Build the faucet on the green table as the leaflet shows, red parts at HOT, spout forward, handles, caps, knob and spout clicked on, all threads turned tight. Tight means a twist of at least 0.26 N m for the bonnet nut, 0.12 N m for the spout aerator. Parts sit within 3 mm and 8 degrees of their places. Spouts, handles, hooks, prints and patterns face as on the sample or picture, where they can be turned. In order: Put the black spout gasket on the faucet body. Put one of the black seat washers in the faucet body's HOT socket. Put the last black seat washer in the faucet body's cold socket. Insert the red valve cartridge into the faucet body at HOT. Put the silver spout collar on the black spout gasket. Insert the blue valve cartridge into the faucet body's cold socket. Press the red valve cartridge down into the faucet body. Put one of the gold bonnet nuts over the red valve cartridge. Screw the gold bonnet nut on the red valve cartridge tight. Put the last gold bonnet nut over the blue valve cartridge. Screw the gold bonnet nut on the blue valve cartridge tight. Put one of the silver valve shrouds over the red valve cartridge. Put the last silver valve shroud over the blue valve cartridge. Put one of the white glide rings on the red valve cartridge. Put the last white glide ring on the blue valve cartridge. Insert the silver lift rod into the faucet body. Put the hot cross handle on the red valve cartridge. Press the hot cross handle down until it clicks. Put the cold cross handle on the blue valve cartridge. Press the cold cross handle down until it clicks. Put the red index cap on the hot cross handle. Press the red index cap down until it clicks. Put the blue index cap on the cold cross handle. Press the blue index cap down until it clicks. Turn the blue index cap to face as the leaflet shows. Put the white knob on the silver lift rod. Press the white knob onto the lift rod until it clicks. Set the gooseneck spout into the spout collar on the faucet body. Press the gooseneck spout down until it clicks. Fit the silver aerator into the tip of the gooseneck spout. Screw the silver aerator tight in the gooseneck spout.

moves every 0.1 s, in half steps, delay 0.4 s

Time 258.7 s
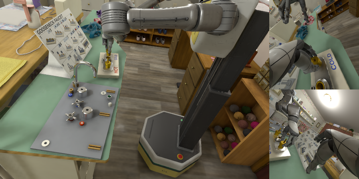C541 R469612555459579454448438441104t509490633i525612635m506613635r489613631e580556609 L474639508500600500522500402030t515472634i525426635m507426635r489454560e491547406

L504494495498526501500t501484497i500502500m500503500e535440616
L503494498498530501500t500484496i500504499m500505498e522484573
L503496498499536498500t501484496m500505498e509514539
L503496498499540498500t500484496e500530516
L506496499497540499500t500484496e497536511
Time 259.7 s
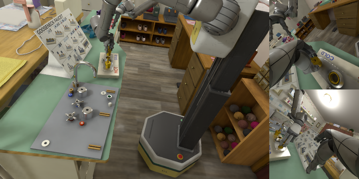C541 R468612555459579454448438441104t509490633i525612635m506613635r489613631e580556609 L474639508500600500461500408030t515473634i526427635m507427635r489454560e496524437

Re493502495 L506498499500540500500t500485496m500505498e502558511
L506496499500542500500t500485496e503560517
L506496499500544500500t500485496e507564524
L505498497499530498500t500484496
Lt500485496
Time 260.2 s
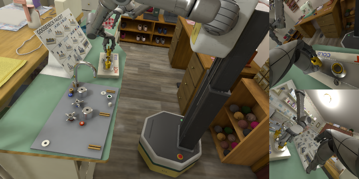C541 R469612555459579454448438441104t509490633i525612635m506613635r489613631e580556609 L474639508500600500430500429030t515473634i526427635m507427635r489454560e496533440

Lt500484496
Lt500484496
L504496495500500500500t500484496
Lt500484496
Lt500485496i499505499
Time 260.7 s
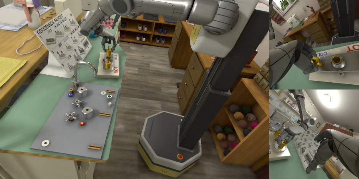C541 R469612555459579454448438441104t509490633i525612635m506613635r489613631e580556609 L474639508500600500412500452030t515473634i526427635m507427635r489454560e497543443

Lt500485496
Lt500486497r500499500
L505498497t500494499i500502500m500502500
L506498499501498502500t500501500i501500500m501500500r500501500
L506498499501496502500i500499500m500499500r500501500
L503498498500494500500
L502498499500466500500t500499500i500498500m500499500
L503498498501426502500t500501500i500497500m500498500
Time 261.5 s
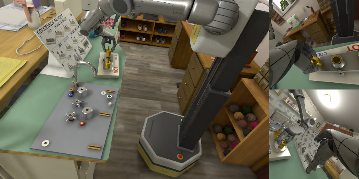C541 R469612555459579454448438441104t509490633i525612635m506613635r489613631e580556609 L474639507500600500412500452031t515473634i526427635m507426635r489453560e497543443

L502498496501402502500t500502500m500497500
L504496495502394499500t500502499
L503496498503394501500i500499500m500498500r500501503
L502496499501394502500i500499500r500501506
L502498499501394502500i500499500r500502508
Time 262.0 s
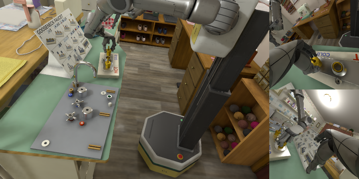C541 R469612555459579454448438441104t509490633i525612635m506613635r489613631e580556609 L474639508500600499435499424036t514476634i526424635m507424635r489454560e495538436

L501498497501394502500t500500501i500499500r500501506
L502498496501394502500r500501504e497534488
L502498496501394502500r500500503
L502498499501394502500e502526543
L503498498499396503500
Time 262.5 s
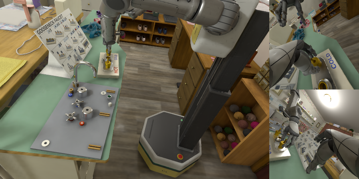C541 R469612555459579454448438441104t509490633i525612635m506613635r489613631e580556609 L474639508500600500527499404040t514478633i526422635m507421635r489456568e491532417

L503498498498396501500e511526575
L502500496498394501500e516530583
L501498497497394502500
L503498498497396502500e526534584
L505498497498426501500
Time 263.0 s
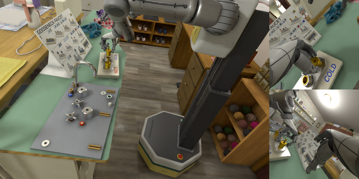C541 R469612555459579454448438441104t509490633i525612635m506613635r489613631e580556609 L474639508501600501595499468040t514478634i526422635m507421635r489456571e492539422

L505498497498468501500
hold
hold
Lt500498500m500501500
L502498499498502501500t501495500i500504500m500505500
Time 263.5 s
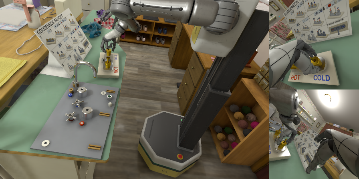C541 R469612555459579454448438441104t509490633i525612635m506613635r489613631e580556609 L474639508500600501588499547040t514478634i526421635m507421635r489456571e496546440

L502498499498510501500t501494500m500505500
L502498496500518500500t501494500i500504500m500505500
L502498496502534499500t500498500i500499500m500500499
L502498496500550500500t500495499i499502500m500503499r500500499
L501498497500564500500t501490497i499506499m500506498r500500497e488478459
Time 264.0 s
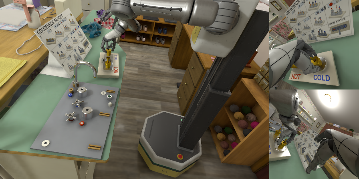C541 R469612555459579454448438441104t509490633i525612635m506613635r489613631e580556609 L474639508500600500588500547035t514474634i526424635m507424636r489456571e497547441

L501498497502574499500t501486496i499508498m500508497
L502498499502580499500t501486496r500500497e486480444
L502498499503580501500t501486497m500508498r500500497
L503496498502582499500t501486497r500500497e489484442
L503498498502584499500t501486496m500507498r500500497
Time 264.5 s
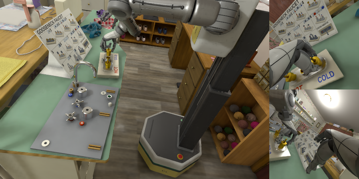C541 R469612555459579454448438441104t509490633i525612635m506613635r489613631e580556609 L474639508500600499600500505030t515472634i525425635m507426635r489456569e494543434

L503498498502586499500t501486497r500499497e496484456
L503498498502588499500t501486496r500499497
L503498498501586497500t500486497r500499497
L503498498501586497500t500485496
L504498500502586496500t500486496r500499498
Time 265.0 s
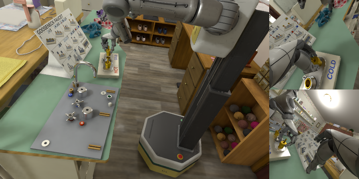C541 R469612555459579454448438441104t509490633i525612635m506613635r489613631e580556609 L474639508499600499575500434029t515472634i525426635m506426635r489456565e491538418

L504498500501584497500t500485496r499498499
L504498500502582499500t500485496e507504552
L504498500502582499500t500485496
L506498499501582497500t500485496e507546552
Re491500496 L507496500499584498500t500485496e507574549
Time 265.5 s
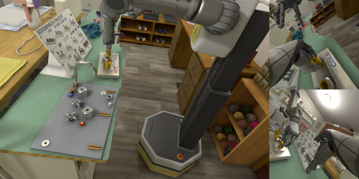C541 R469612555459579454448438441104t509490633i525612635m506613635r489613631e580556609 L474639508499600500503500400029t515472634i525426635m506426635r489454561e491532417

L504498500497586499500t500485496e515590554
L505498497497582499500t500484497i500504500m500505499e522596561
L505496497499552498500t500484496
Lt500484496
Lt500484496i499505499m500506498
